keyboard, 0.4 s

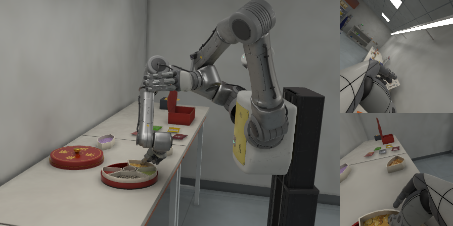R -84 629 1741, -61 73 31, 55 11 83, 8, tips 16 34 134, 16 68 136, 7 47 75, -11 44 68. L -60 192 1309, -99 13 -2, 0 14 99, 104, tips 9 10 133, 25 -112 135, 6 -113 135, -11 -113 131. Base. Camera 670, 1 22 97, 100 -4 0

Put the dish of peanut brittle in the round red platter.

R> a2 r39 w4 q1 x1 middle 0 0 3 ring 0 0 1
